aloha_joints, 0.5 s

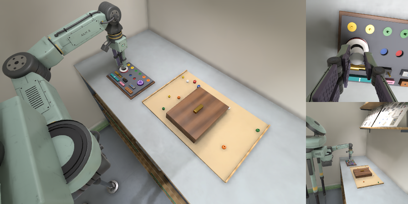R joints -99 97 82 91 -98 -98 -7, 555 434 70, 0 0 -100, 23 -97 0, 23. Torso joints 593. Base. Camera 330 -181 587, 32 48 -81, 81 -59 -3
[-1.723, 1.699, 1.431, 1.586, -1.706, -1.710, -0.118, 0.19, 0.593, 0.000, 0.000, 0.000]

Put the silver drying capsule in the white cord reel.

[-1.729, 1.684, 1.440, 1.604, -1.685, -1.694, -0.136, 0.00, 0.593, 0.000, 0.000, 0.000]
